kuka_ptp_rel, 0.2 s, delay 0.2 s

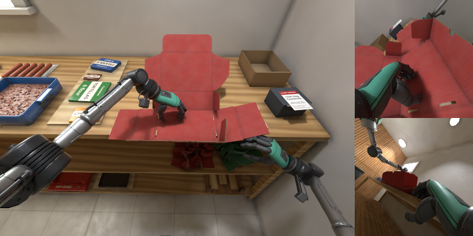R joints 11 26 2 56 133 -89 -114, 443 -238 823, 37 84 -39, 15 36 92, 52, tips 15 13 125, 21 81 125, 4 80 125, -12 81 122, -27 84 110. L joints 53 21 -45 70 73 -73 -50, 553 48 867, -2 -1 -100, -21 98 -1, 53, tips 15 -14 124, 21 -81 125, 3 -82 125, -12 -82 122, -27 -84 109. Torso joints 290. Base. Head 3 43. Camera 114 4 1344, 68 3 -73, 5 -100 0

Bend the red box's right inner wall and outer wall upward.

R: PTP_REL {A1 6.07, A2 2.79, A3 -3.70, A4 1.70, A5 -4.24, A6 -0.06, A7 6.42}
R: GRIP(53.3)
L: PTP_REL {A1 -0.03, A2 0.03, A3 0.00, A4 0.09, A5 -0.01, A6 0.00, A7 0.05}
L: GRIP(58.4)
L: SET_middle({middle_x 1.0, middle_y 0.8, middle_z -0.8})
